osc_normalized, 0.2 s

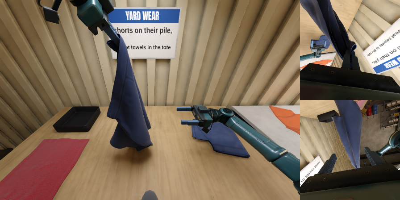R 496 -154 1097, 3 100 -1, -100 3 1, 88. L 503 106 1413, 62 -32 -71, 78 26 56, 3. Base. Head 0 32. Camera 119 0 1421, 85 0 -53, 0 -100 0

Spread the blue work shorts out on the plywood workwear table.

[0.000, 0.000, 0.000, 0.000, 0.000, 0.000, -0.60, 0.000, 0.000, 0.000, 0.000, 0.000, 0.000, 1.00, 0.000, 0.000, 0.000, 0.000, 0.000]
